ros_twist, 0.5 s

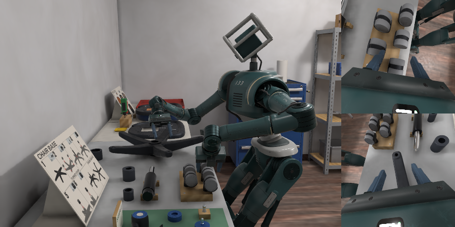R 476 -67 899, -10 69 -72, 99 15 1, 70. L 341 320 855, -7 -57 -82, -99 14 -1, 71. Base. Camera 647 1493 1326, -13 -97 -20, -99 14 -3

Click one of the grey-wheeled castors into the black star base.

right_twist: {linear: {x: 0.006, y: 0.008, z: -0.051}, angular: {x: -0.03, y: 0.00, z: 0.02}}
right_gripper: {position: 0.070}
left_twist: {linear: {x: 0.000, y: 0.000, z: 0.000}, angular: {x: 0.00, y: 0.00, z: 0.00}}
left_gripper: {position: 0.071}
cmd_vel: {linear: {x: 0.000, y: 0.000}, angular: {z: 0.000}}
